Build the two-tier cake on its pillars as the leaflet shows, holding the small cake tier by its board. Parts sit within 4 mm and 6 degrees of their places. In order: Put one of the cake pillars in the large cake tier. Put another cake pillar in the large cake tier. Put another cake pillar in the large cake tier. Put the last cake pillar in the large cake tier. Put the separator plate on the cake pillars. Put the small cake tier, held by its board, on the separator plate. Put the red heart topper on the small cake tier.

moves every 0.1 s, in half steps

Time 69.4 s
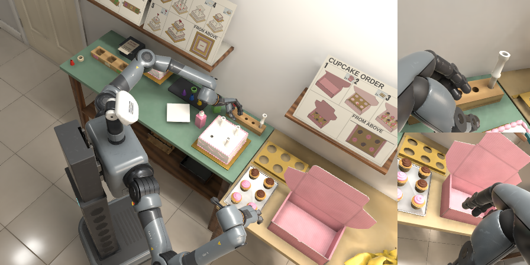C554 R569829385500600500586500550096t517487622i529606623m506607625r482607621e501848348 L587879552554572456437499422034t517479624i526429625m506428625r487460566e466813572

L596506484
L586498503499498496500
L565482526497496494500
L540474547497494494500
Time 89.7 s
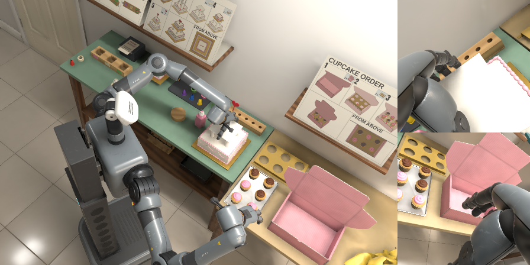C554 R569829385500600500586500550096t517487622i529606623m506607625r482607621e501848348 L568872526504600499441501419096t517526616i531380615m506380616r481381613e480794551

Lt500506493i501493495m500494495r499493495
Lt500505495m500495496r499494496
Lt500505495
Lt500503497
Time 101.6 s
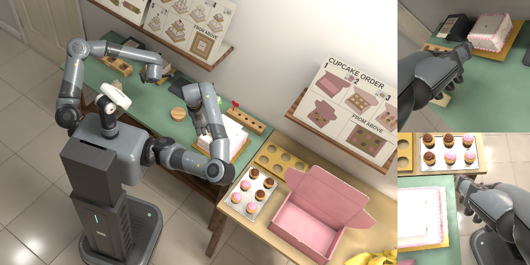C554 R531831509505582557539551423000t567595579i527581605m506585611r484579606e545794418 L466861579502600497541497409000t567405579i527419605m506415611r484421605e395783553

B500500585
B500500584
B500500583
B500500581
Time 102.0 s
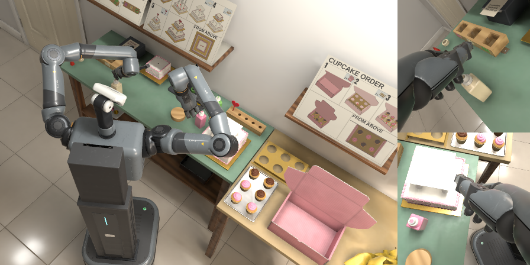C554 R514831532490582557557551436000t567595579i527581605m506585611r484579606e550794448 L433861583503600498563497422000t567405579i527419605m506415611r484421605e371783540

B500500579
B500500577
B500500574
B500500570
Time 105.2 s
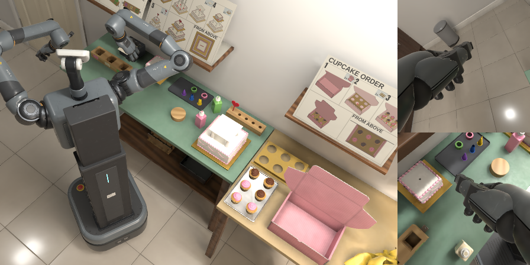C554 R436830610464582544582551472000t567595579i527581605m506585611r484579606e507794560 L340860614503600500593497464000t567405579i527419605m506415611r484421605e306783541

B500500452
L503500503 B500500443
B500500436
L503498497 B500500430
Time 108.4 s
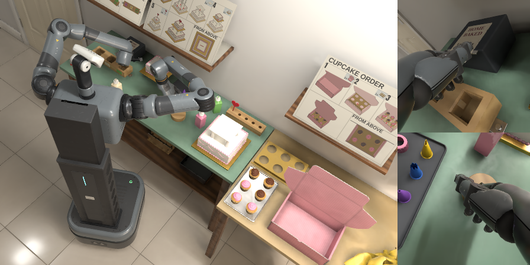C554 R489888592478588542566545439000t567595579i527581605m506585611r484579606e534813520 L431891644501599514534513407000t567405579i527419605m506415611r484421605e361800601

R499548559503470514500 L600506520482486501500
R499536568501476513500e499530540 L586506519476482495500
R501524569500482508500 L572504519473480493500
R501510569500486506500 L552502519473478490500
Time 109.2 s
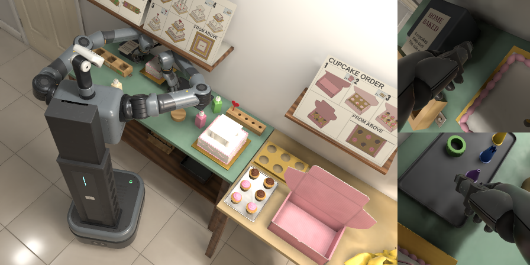C554 R489896619462586533572550452000t567595579i527581605m506585611r484579606e532827539 L455892650516596478559472424000t567405579i527419605m506415611r484421605e386820598

R501490558497500500500 L508500511478478480500
R501488558497500500500 L508502511479478479500
R502488557496500499500 L508500511479480479500
R502488557494500500500 L508502509479480479500
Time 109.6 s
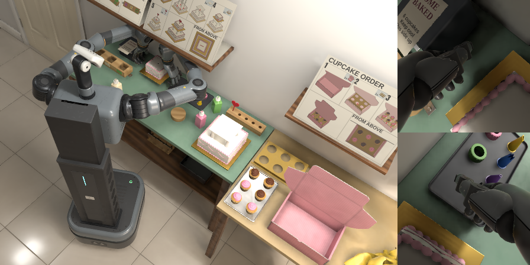C554 R489893632462588529572548450000t567595579i527581605m506585611r484579606e527830550 L458892652536587466564451441000t567405579i527419605m506415611r484421605e387826598

R502490557 L508502509482480479500
R501492550497500500500 L507502507485482481500
R501492538 L506500506487484484500
R500494523 L503500503493490490500
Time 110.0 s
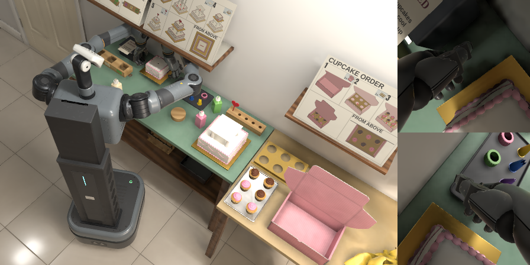C554 R490892642461588527572547449000t567595579i527581605m506585611r484579606e521832559 L460892653551577463563437455000t567405579i527419605m506415611r484421605e388830597

hold
hold
hold
hold
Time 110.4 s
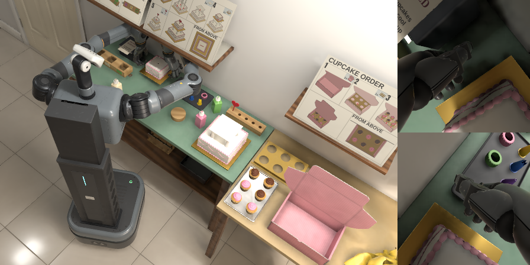C554 R490892642461588527572547449000t567595579i527581605m506585611r484579606e521832560 L460892653552577463563436456000t567405579i527419605m506415611r484421605e387830597

R503516506 L497506497500502500500
R506530511 L493514493
R504538510 L494526494500502500500
R501540504 L496534499
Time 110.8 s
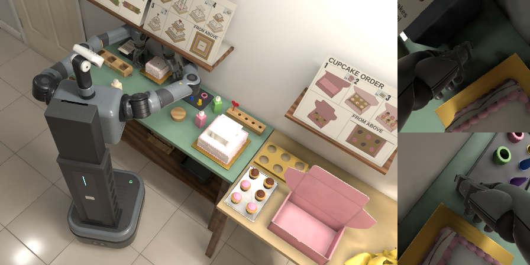C554 R490898644461588527572547449000t567595579i527581605m506585611r484579606e520834561 L459896652551577462562436455000t567405579i527419605m506415611r484421605e385832598

R499532501 L499530499
R496522501 L500522500
R493516504 L500514500
R491514506 L500510500
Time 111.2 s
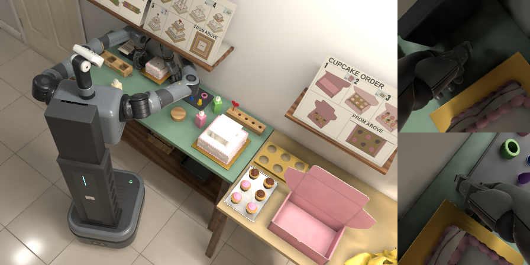C554 R489903645461588527572547449000t567595579i527581605m506584611r484579606e519836562 L459900652551577462562436454000t567405579i527419605m506417610r484421605e386834598

R496510504 L501510499
R499508501500500500500
Lm500497501
hold
R499506501 L503508497m500496501
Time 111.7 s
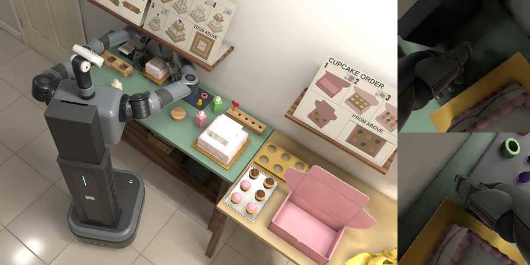C554 R489903645462589527572546449000t567595579i527581605m506584610r484579606e518837563 L459900653551578463563437454000t567405579i527419605m506417610r484421605e387834597

R494506506 L511506492
R490504510m500500501 L520504483
R486504511 L526504481m500497502
R487502510501502501500 L523502483
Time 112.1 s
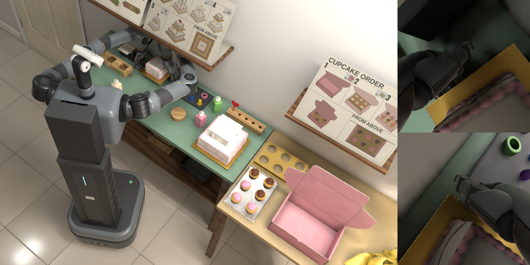C554 R487903646462589527572546449000t567595579i527581605m506585611r484579606e517837564 L462900650550578463563437454000t567405579i527419605m506414611r484421605e388834597

R493494507m500500501 L517496489
R497482503 L509488494m500500501
R500472500 L503476497
R500466497m500500499 L500468497m500502499
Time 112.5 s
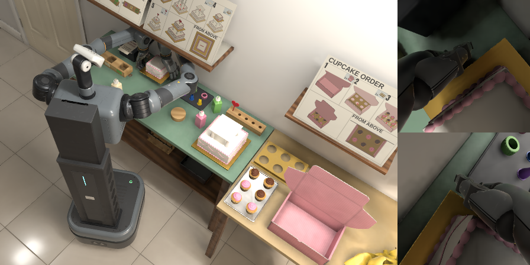C554 R486900647462588527572547449000t567595579i527582605m506585612r484579606e517836565 L464898649551577462562436455000t567405579i527419605m506413612r484421605e388833597

R496468487 L496470487r500501500
R493476476i500499499 L493476476
R491490459500498500500 L491486459
R489498443i500498499r500500499 L488496442500498500500
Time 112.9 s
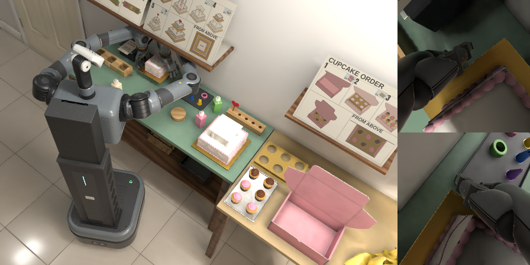C554 R485896642462588528572547449000t567595579i527582605m506585611r484579606e520834561 L463893644552577463562436455000t567405579i527419605m506415611r484421606e380829601

R485502428497496500500 L485502425
R483502416497496500500 L484500415499498499500i500501500
R483498414 L484498409499498499500r500501500
R486492414500496500500 L484494409500498500500
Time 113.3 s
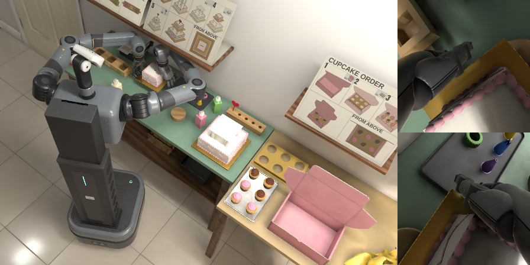C554 R482896625461588527573547450000t567595579i527581604m506585611r484579605e527831550 L460894626553577464563436456000t567405579i527419605m506415611r484421606e367826604

R488486414i500499500 L487486409499498501500
R488480414497496500500r500500501 L490480409499498501500
R491472416497496500500 L493472412499498501500
R493468418 L494468416499498501500
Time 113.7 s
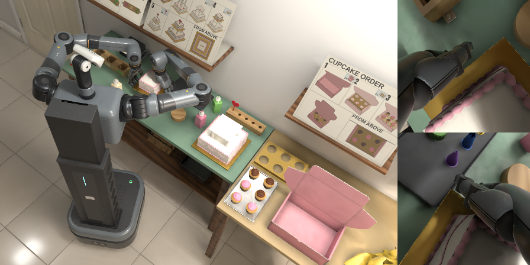C554 R480892606461588526574547453000t567595579i527581605m506585611r484579606e532825537 L457890606554577465564436457000t567405579i527419605m506415611r484421606e361822605

R494464419499496501500r500499500 L495464418499498501500e499472499
R495460424 L497462419499498501500e503468497
R497464431 L497464428499498501500
R496470442499498499500 L498470441r500501499
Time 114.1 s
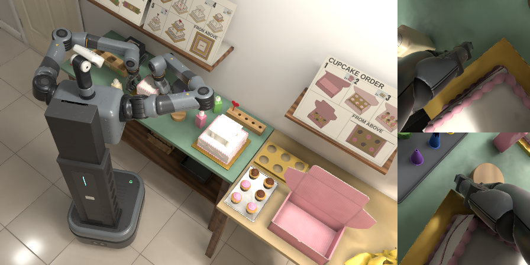C554 R479884589460588525575548454000t567595579i527581605m506585611r484579606e534814523 L456882589554577466565436459000t567405579i527419605m506415611r484421606e361816605

R498476458r500500499 L499478456500498500500
R499484473497498500500 L499484470
R499492487 L499492484
hold
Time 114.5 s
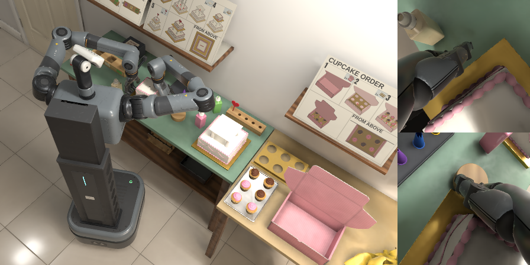C554 R479881582460588524576547454000t567595579i527581605m506585611r484579605e533809517 L456879582555577467565436460000t567405579i527419605m506415611r484421605e362814604

hold
L500498500
hold
hold
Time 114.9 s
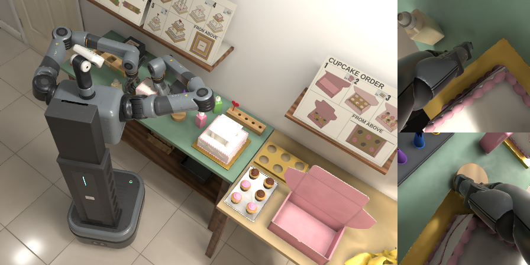C554 R479881582460588524576547454000t567595579i527581605m506585611r484579605e533809517 L456879582555577467565436460000t567405579i527419605m506415611r484421605e362814604

Rr500500501 B500500498
Li500501499 B500500496
Lr500500501 B500500493
B500500491
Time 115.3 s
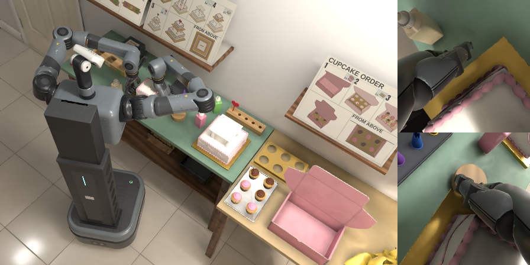C554 R480881581460588524575547453000t567595579i527581605m506585611r484579606e533809516 L457879581554577466565436459000t567405579i527419604m506415611r484421606e363814605

Rr500499499 B500500489
B500500488
B500500486
Lr500501499 B500500485
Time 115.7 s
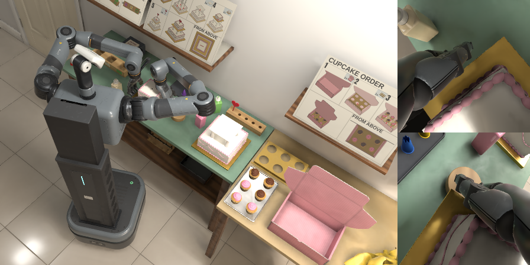C554 R483881578461588526573547450000t567595579i527581605m506585611r484579606e533809511 L460879579553577464563436456000t567405579i527419604m506415611r484421606e367814606

Ri500499500 Li500500501 B500500484
B500500484
B500500483
B500500483
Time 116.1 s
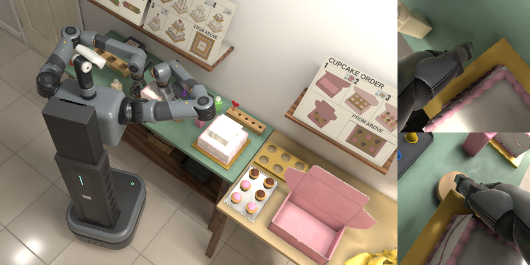C554 R486881574462588528570547447000t567595579i527581605m506585611r484579605e534809504 L464879576551577461561436453000t567405579i527419605m506415611r484421606e372814608

B500500483
Li500501499 B500500484
B500500485
B500500486
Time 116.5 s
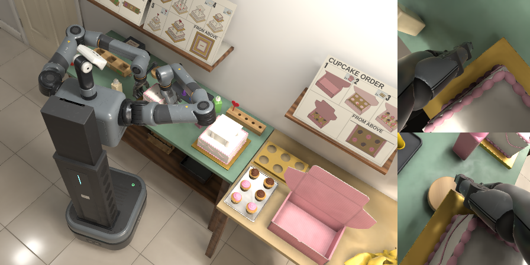C554 R490881570464588530568547443000t567595579i527581605m506585611r484579605e533809498 L467879573549577459559436450000t567405579i527419605m506415611r484421605e377814609

B500500487
B500500489
B500500491
B500500493
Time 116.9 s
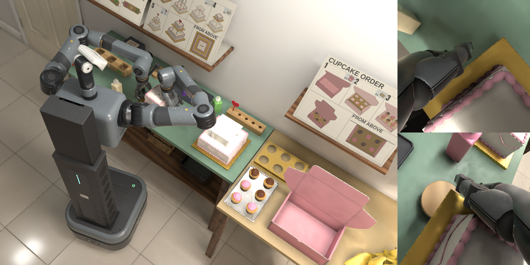C554 R492881568465588531566547441000t567595579i527581605m506585611r484579605e533809494 L470879571548577457557436448000t567405579i527419605m506415611r484421605e381814610

Rr500501500 B500500495
hold
B500500499
Lr500499500 B500500498
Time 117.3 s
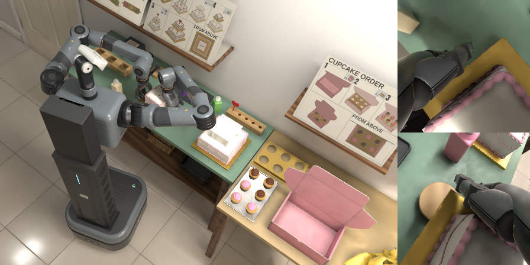C554 R492881567465588531565547441000t567595579i527581605m506585611r484580605e533809492 L470879571547577457557436448000t567405579i527419605m506415611r484421605e382814611

B500500496
Ri500499499r500499500 B500500494
Lr500501500 B500500491
Li500501500 B500500489
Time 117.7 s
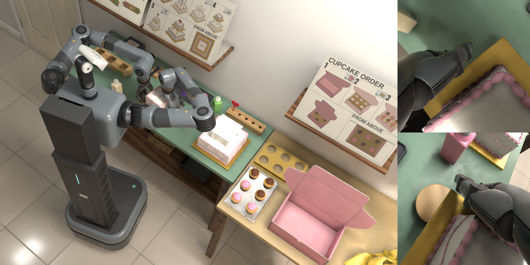C554 R494881565466588532564547439000t567595579i527580604m506585611r484579606e533809490 L472879569546577456555436447000t567405579i527419605m506415611r484420606e384814611

B500500487
B500500486
B500500485
B500500484
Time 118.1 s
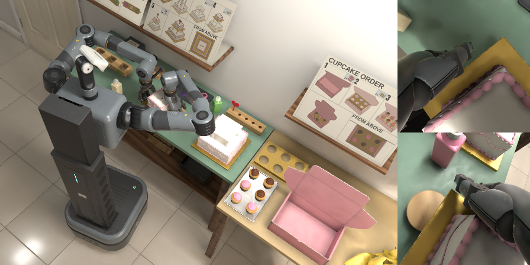C554 R496881561467588533562547437000t567595579i527580604m506585611r484579606e532809485 L474879566544577454553436444000t567405579i527419605m506415611r484421606e389814612

B500500483
Ri500500501 B500500483
B500500483
B500500484
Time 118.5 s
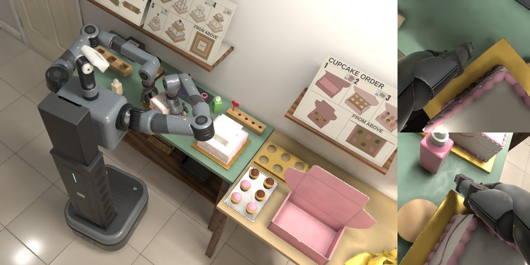C554 R499881556469588535558547433000t567595579i527581605m506585611r484579606e531809478 L478879563542577452550436442000t567405579i527419605m506415611r484421606e394814612

Ri500500499 Lr500501499 B500500485
B500500486
B500500487
Ri500499499 B500500488
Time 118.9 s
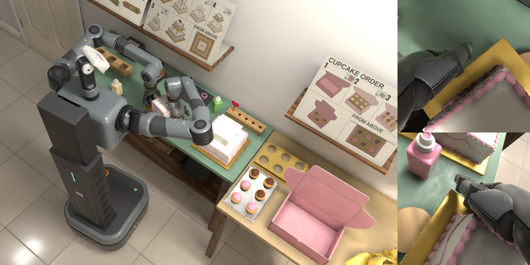C554 R501881552470588536555547431000t567595579i527582605m506585611r484579606e530809473 L480879560540577450548436440000t567405579i527419605m506415611r484421605e399814613

B500500490
B500500492
Ri500499500 B500500494
Lr500500501
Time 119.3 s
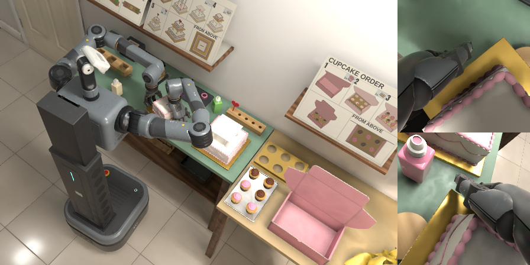C554 R503881550471588537554547430000t567595579i527581604m506585611r484579606e529809469 L481879558539577449546436439000t567405579i527419605m506415611r484421605e402814613

B500500498
hold
B500500497
B500500494
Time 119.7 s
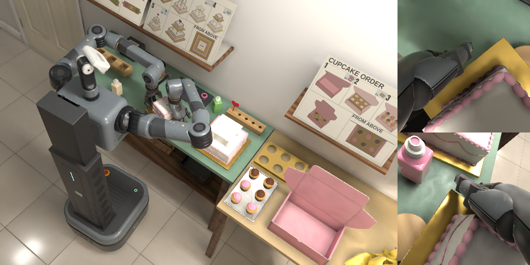C554 R503881549472588537553547429000t567595579i527581605m506585611r484579606e529809469 L482879557538577449546436438000t567405579i527419605m506415611r484421606e403814613

Ri500499500 Lr500501499 B500500491
B500500489
B500500488
B500500486
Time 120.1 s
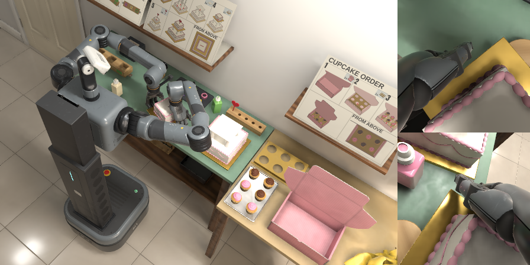C554 R504881546473588538551547428000t567595579i527581605m506585611r484579606e528809465 L484879555537577447544436437000t567405579i527419605m506415611r484421605e406814613

B500500485
B500500484
B500500484
B500500484
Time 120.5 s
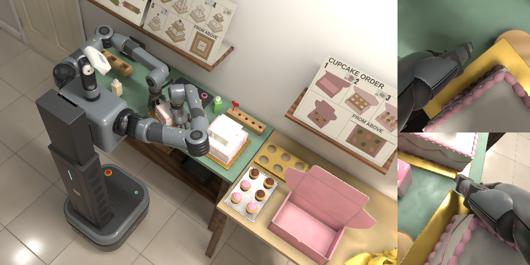C554 R506881541475588539547547425000t567595579i527581605m506585611r484579606e526809459 L486879551534577446540436435000t567405579i527419605m506415611r484421605e411814613

Li500500499 B500500483
Li500500499 B500500484
Li499500500 B500500484
B500500486
